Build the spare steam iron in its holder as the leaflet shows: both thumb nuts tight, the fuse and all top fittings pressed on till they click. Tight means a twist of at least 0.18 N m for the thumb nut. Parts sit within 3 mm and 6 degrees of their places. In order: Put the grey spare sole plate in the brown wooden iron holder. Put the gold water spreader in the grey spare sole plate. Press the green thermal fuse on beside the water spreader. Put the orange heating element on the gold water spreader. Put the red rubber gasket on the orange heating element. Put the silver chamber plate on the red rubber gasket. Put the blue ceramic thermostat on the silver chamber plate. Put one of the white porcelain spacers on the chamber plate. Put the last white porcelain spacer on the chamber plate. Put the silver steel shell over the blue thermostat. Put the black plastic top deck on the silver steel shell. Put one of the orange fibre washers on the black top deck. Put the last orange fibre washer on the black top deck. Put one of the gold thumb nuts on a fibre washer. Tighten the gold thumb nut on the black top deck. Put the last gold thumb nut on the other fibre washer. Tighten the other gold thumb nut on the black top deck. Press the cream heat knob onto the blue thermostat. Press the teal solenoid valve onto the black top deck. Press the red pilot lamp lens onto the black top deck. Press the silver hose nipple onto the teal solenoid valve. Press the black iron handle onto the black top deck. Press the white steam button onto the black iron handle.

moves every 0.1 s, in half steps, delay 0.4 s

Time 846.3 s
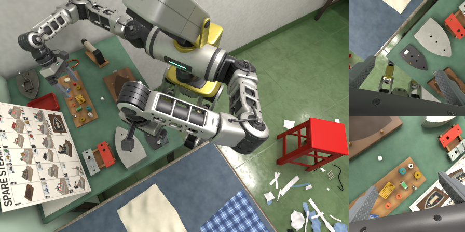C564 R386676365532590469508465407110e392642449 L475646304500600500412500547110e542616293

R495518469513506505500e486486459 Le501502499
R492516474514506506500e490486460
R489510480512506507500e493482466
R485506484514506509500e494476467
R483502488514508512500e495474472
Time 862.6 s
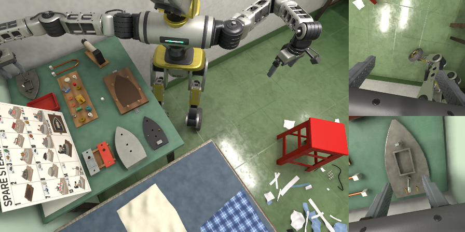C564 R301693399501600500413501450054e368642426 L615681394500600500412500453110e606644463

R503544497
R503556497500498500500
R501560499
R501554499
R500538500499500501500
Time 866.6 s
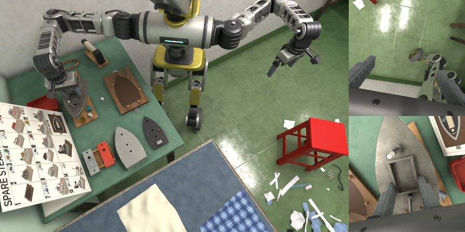C564 R386687363499600500402499479040e368646433 L615681394500600500412500453110e606644463

R600498472500536500500e517454418
R601502474501538499500
R601500474500538497500
R603500475499536499500
R601500476500536500500
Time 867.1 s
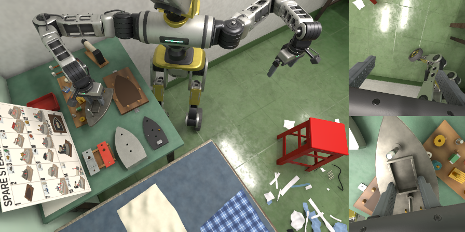C564 R410688356499600500401499511040e369637414 L615681394500600500412500453110e606644463

R601500476501538499500e559468411
R603500478500538497500e568470417
R601500479499538499500e575476422
R603500481500536500500e579482426
R603498481501536499500e584484432
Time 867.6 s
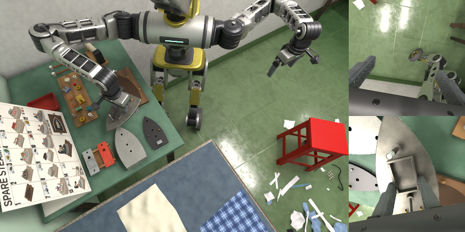C564 R440690348499600500412499548040e379628390 L615681394500600500412500453110e606644463

R601500482501538499500e587488441
R601500482499538499500e589490449
R601500482499536499500e591494456
R602498484499536499500e593496462
R602498486500536500500e597498469
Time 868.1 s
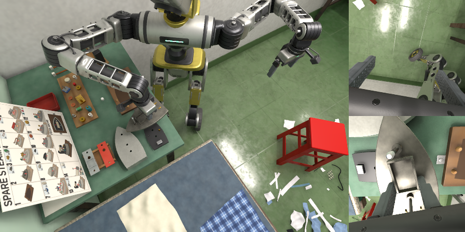C564 R468692343499600501435499576040e400622369 L615681394500600500412500453110e606644463

R599500486500536500500e596502476
R591500489499534499500e587504484
R580498491499528499500e577504491
R558496492499520499500e557504496
R538494494500514500500e537504498
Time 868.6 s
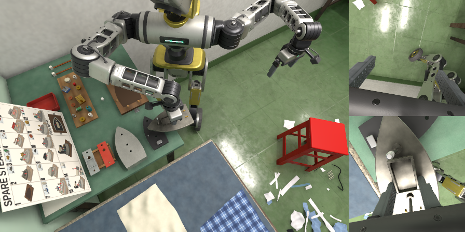C564 R493693339499600500462499593040e426621357 L615681394500600500412500453110e606644463

R517494498501508499500e518500499
R506494500e504496502
hold
hold
hold
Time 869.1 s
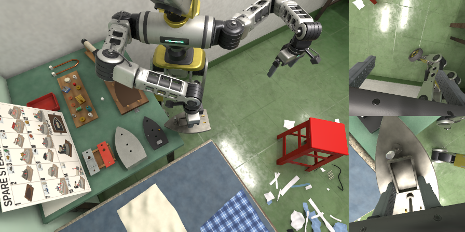C564 R512695336499600501486499599040e444623354 L615681394500600500412500453110e606644463

hold
B500500498
B500500492
B500500483
B500500474
B500500466
R497494500 L499500499 B500500459
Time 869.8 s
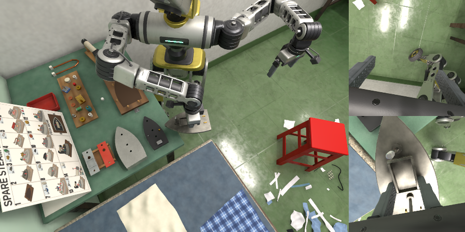C564 R512695336500600501487499599040e445623355 L615681394500600500411500453110e607644463

B500500451
B500500444
B500500438
B500500433
B500500429
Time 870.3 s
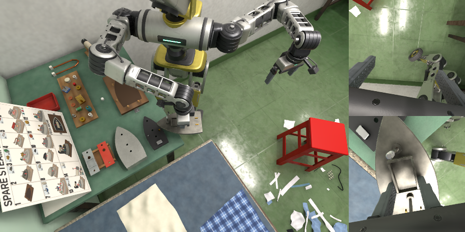C564 R504695335500600501495499600040e437623361 L611681383500600500408500462110e609644451

B500500425
B500500422
B500500420
L500500500 B500500419
B500500419
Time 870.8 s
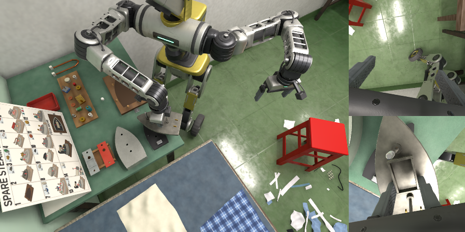C564 R481695337500600501519499598040e421623378 L597681358500600500401500484110e611644423

B500500421
B500500423
B500500426
B500500429
B500500434
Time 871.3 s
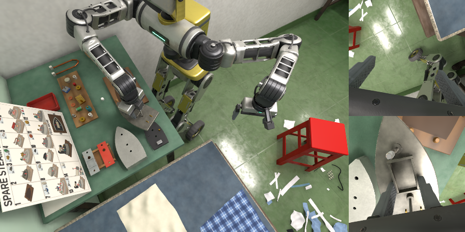C564 R454695347501600501547499588040e409623404 L570681332500600500401500514110e604644390

B500500440
B500500446
B500500453
L501498501 B500500460
B500500468
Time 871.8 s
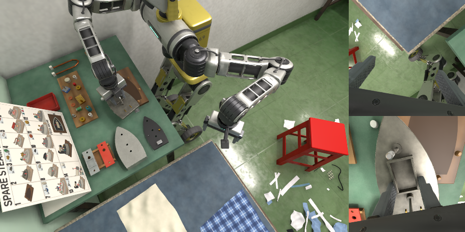C564 R430695364501600500572499569040e405623430 L537681315500600500410500544110e588644362

B500500476
R501494499 L503500500 B500500485
hold
B491500497
B477500493
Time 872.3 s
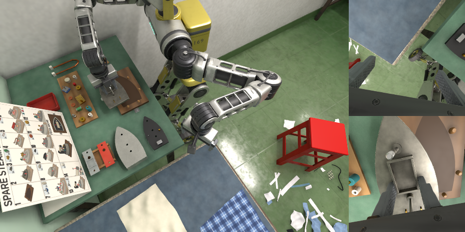C564 R420695376501600500582499557040e406623446 L518681311500600500418500558110e575644348

B465500489
B462500488
B471500491
R499494499 B487501496
R496496498500500500500
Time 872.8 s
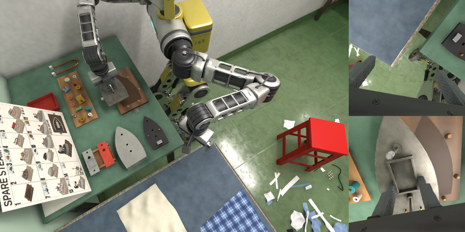C564 R421695381501600500585499553040e411623451 L516681311500600500421500562110e576644347

hold
hold
hold
hold
hold
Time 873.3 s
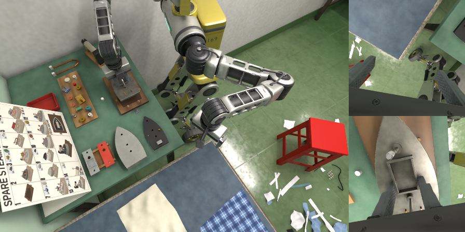C564 R433695386501600500586499551040e423623456 L525681314500600500423500564110e586644349

R501508501
R503522500
R503528500
R503524500
R503512500
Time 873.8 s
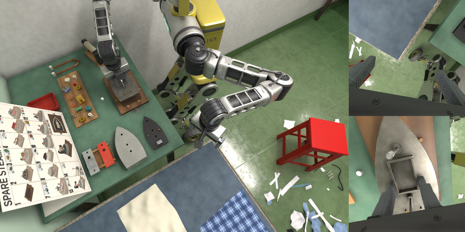C564 R432695386501600500586500551040e423623456 L525681314500600500423500564110e585644348

R501500501
hold
hold
R500494500
R500498497499498501500
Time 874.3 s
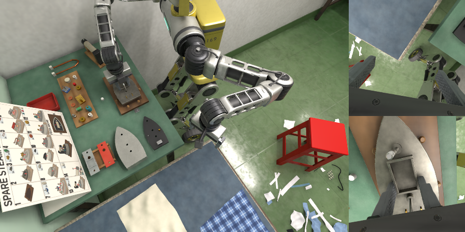C564 R433702386501600500586499551040e422626455 L525681314500600500423500564110e585644348

R502502496
R501504499
R500504500
R500502500
R500502500
R500500500
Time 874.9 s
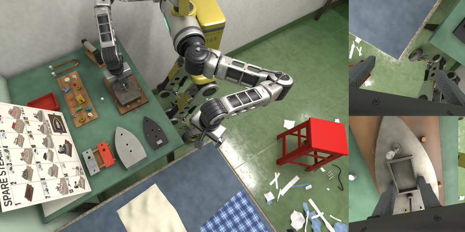C564 R433703386500600500586500552040e422627455 L525681314500600500423500564110e585644348

R501500501
R503502500
R500504500
R500504500
R500502500
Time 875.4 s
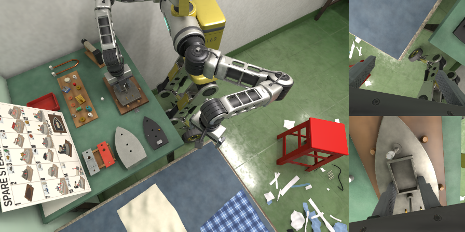C564 R433705386500600500586500552040e422628454 L525681314500600500423500564110e585644348

R501500501
R501502501
R501506501
R501508501
R500494500
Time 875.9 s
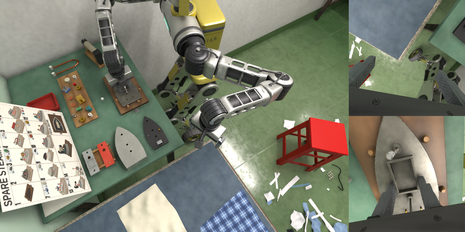C564 R433707386500600500586500552040e422629454 L525681314500600500423500564110e585644348

hold
hold
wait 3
R500500500501500501514
R500500500501500501508
hold
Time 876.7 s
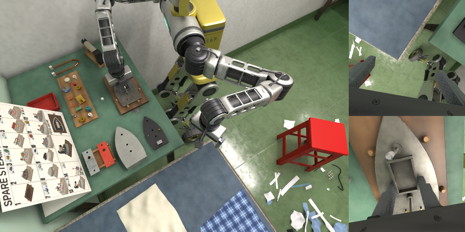C564 R433707386500600499586500552040e422629454 L525681314500600500423500564110e585644348

hold
hold
hold
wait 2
R500494500
R500486500
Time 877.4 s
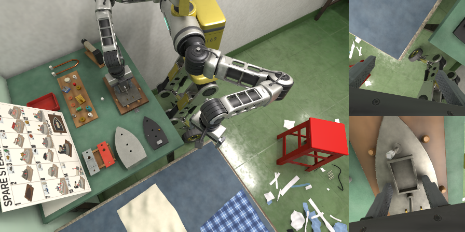C564 R433707386499600500586500552054e422629453 L525681314500600500423500564110e585644348

R500470500
R500452500
R500438500
R501430501
R500436500
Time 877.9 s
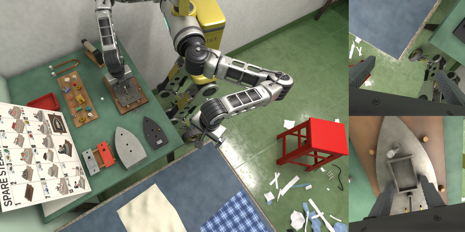C564 R433706386499600500586500552048e422628454 L525681314500600500423500564110e585644348

R500454500
R500474500
R499488499
hold
hold
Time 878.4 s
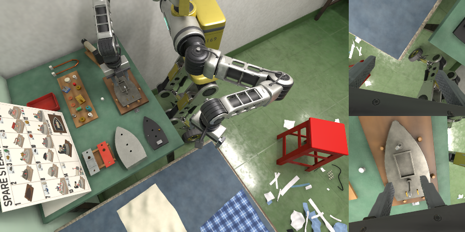C564 R433690386499600500586501552048e424620456 L525681314500600500423500564110e585644348

hold
B500500502
B500500508
B500500516
B500500525
B500500533
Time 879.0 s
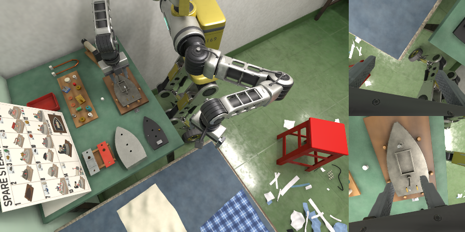C564 R433686386499600500586500552048e424619456 L525681314500600500423500564110e585644348

L503500500 B500500541
B500500548
R501500499 B500500554
B500500560
B500500566
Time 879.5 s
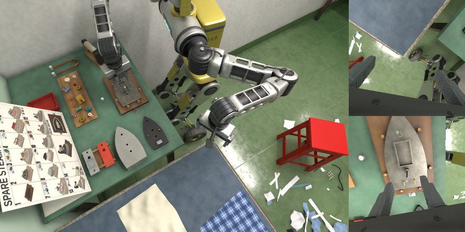C564 R437686380499600500582500558048e423619450 L534681315500600500418500558110e592644354

B500500571
B500500575
B500500578
L501500501 B500500579
B500500580
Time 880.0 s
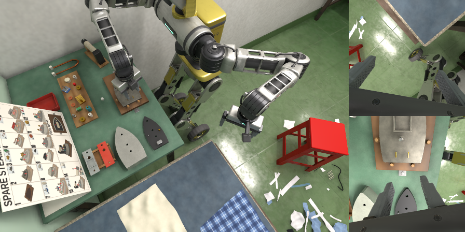C564 R449686366499600500569500572048e422619430 L556681321500600500409500541110e607644373

B500500581
B500500581
B500500579
B500500577
B500500573
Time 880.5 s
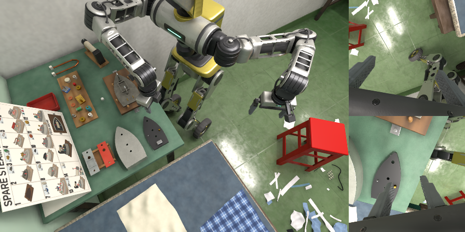C564 R474686349499600500542500591048e428619403 L591681341500600500400500510110e622644403

B500500569
B500500564
B500500559
L499500499 B500500553
B500500546
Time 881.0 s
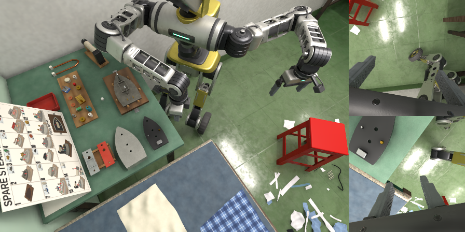C564 R502686341499600500514500599048e442619378 L616681368500600500402500480110e626644437

B500500538
B500500530
B500500522
R497500500 B500500513
L500500497 B501500505
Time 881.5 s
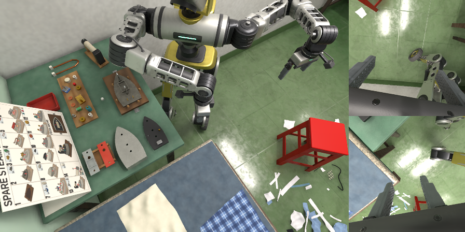C564 R521686340500600500493500600048e456619364 L627681389500600500408500461110e624644461

B509500501
B524500500
B540500500
B549500500
B549500500
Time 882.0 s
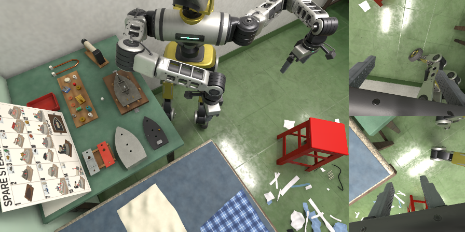C564 R529686341500600500485500599048e461619360 L631681399500600500412500453110e622644468

B540500500
B526500501
B510500500
B500500495
B498500487
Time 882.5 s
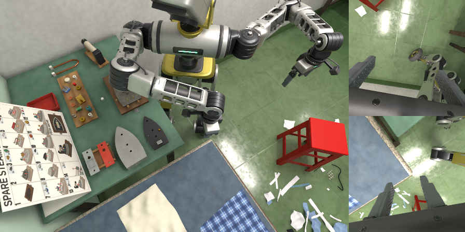C564 R527686320500600500485500599048e458619339 L628681378500600500412500453110e619644448

B499500479
B500500470
L499500499 B500500462
R499500501 B501500455
B501500448
